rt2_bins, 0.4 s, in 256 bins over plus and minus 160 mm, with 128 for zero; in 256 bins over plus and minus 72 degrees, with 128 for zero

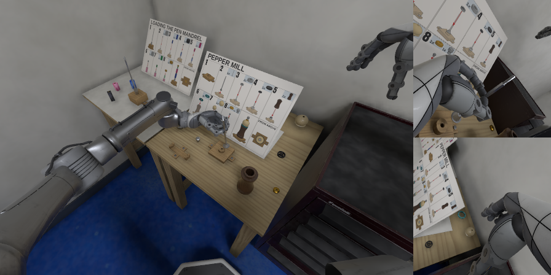R 478 -440 383, 0 0 -100, 100 0 0, 104, tips 9 -10 133, 25 112 135, 7 113 135, -11 113 131. L 565 -122 136, -80 -59 -8, -60 80 4, 0, tips 19 -44 122, 22 -59 124, 7 -49 68, -11 -47 60. Base. Camera 132 -11 624, 64 -7 -76, -11 -99 0

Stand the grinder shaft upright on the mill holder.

0 128 128 128 128 128 128 0 128 128 128 128 128 128 128 128 128 128 128 128 129 128 122 142 121 127 255 128 128 128 128 129 127 128 128 128 128 128 128 128 128 128
